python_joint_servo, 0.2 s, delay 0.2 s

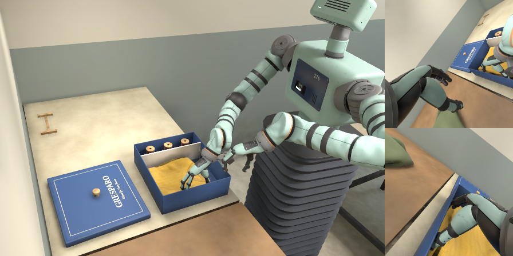R joints 45 5 -50 73 30 -73 82, 509 82 72, 0 22 -97, 99 10 2, 81, tips 12 -10 103, 18 89 104, 3 90 105. L joints 68 81 -71 131 62 -67 90, 451 218 272, 14 -3 -99, -97 20 -14, 49, tips 12 -9 105, 18 -70 105, 3 -70 105. Torso joints 339. Base. Camera 876 903 923, -31 -78 -55, -95 32 8
right.servo_j([0.779, 0.086, -0.878, 1.266, 0.529, -1.267, 1.434])
right.gripper.move(0.081)
right.move_thumb(0.012, -0.010, 0.103)
right.move_index(0.018, 0.089, 0.104)
right.move_middle(0.003, 0.090, 0.105)
left.servo_j([1.182, 1.408, -1.240, 2.294, 1.081, -1.175, 1.572])
left.gripper.move(0.049)
left.move_thumb(0.012, -0.009, 0.105)
left.move_index(0.018, -0.070, 0.105)
left.move_middle(0.003, -0.070, 0.105)
torso.move(0.339)
base.move(0.000, 0.000, 0.000)

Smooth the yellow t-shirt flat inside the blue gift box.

right.servo_j([0.775, 0.082, -0.886, 1.244, 0.512, -1.237, 1.430])
right.move_thumb(0.012, -0.011, 0.103)
right.move_index(0.018, 0.090, 0.104)
left.move_thumb(0.013, -0.008, 0.105)
